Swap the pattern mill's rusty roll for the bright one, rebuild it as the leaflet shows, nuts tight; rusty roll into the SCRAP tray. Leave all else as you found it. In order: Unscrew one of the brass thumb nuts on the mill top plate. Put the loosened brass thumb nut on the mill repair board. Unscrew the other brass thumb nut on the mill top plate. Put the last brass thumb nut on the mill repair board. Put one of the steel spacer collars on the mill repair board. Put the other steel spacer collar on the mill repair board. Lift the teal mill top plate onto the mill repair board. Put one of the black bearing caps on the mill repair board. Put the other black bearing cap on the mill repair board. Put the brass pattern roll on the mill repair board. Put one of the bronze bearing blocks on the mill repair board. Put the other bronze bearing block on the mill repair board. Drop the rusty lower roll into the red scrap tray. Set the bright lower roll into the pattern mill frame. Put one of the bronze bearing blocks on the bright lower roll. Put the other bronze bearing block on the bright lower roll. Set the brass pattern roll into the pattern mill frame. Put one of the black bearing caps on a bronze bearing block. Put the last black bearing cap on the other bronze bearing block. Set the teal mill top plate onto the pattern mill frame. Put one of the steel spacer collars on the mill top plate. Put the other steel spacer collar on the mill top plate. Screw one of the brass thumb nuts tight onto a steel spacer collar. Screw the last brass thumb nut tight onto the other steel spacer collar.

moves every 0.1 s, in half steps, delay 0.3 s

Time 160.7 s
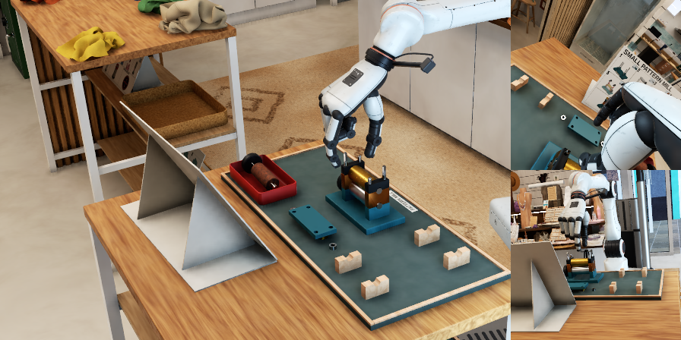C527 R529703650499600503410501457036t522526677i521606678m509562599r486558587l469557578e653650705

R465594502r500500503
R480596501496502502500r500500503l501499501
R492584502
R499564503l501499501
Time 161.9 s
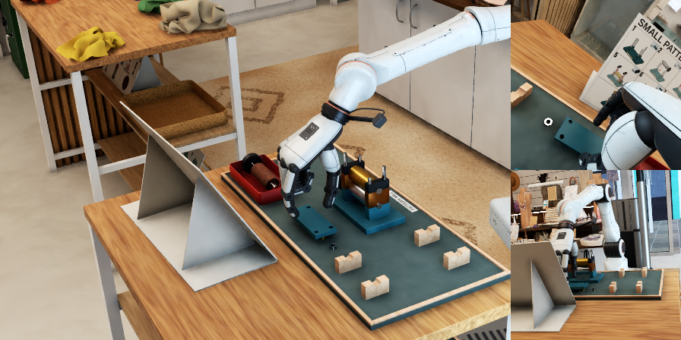C527 R508731648500600500410500457036t522526677i521606678m509562605r486557594l470556584e634654699

R503510501t500505500i500496500
Rt500499500i500496500
R501502502t500499500i500496500
Rt500505499
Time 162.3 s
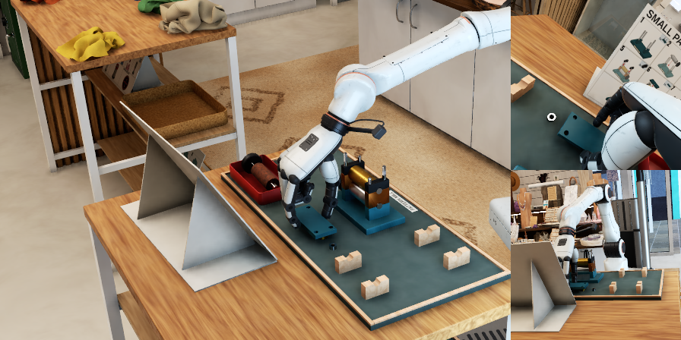C527 R508738648500600500410500457031t522530677i522603678m509562605r486557594l470556584e633655699

Rt501515498i501490498m500500497r500500497l500500498
Rt502523495i502482495m500499495r500500496l501500496
Rt502524495i503479495r500500496l501501496
Rt502524495m500500495r500500496l501501496
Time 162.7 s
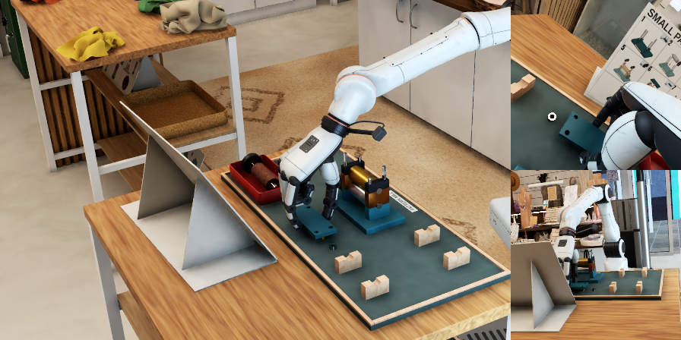C527 R508739648500600500410500457030t521530677i522600678m509562605r486557594l470556584e632655699

R501496502i502479495m500500495r500500496l501501497
R501480502m500500496r500501496l500501497
R501458502m500500496r500501496l500501497
R504428503m500500496r500501496l500501497
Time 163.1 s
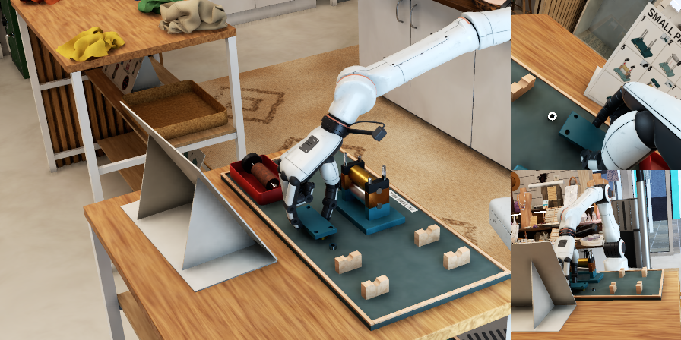C527 R508739648500600500410500457027t522532677i522599678m509561599r486557589l470557580e633655699

R507404505m500500496r499501496l500501497
R510394506t501523494m500501497r499501497l500501497
R518396509
R531404516m500502498r500502498
